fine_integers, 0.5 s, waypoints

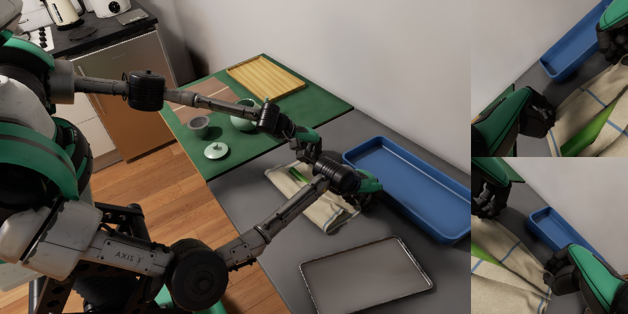R 640 -229 14, 1 0 -100, 98 18 1, 0, tips 17 43 122, 21 57 124, 4 57 124, -13 54 122, -28 56 110. L 638 -39 13, 1 -1 -100, -100 7 -1, 0, tips 16 -44 121, 21 -55 124, 4 -57 124, -13 -55 122, -28 -57 109. Base. Camera 234 -616 692, 23 71 -66, 88 -44 -17
64009,-22899,1361,20051,24064,179,0,1666,4304,12151,2117,5679,12423,418,5666,12424,-1254,5435,12160,-2796,5605,10955,63838,-3896,1337,-21381,22997,-173,0,1569,-4423,12124,2086,-5500,12384,430,-5675,12350,-1281,-5518,12157,-2796,-5673,10915,0,0,0

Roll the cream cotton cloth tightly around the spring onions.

63888,-22996,865,20136,24085,53,0,1676,4826,11954,2088,5241,12293,419,5565,12323,-1254,5332,12160,-2784,5645,10957,63676,-3790,2358,-21352,22960,-208,3090,1471,-2301,12439,2092,-7055,12506,428,-7095,12512,-1232,-6892,12154,-2862,-7115,10919,-11,1,-2
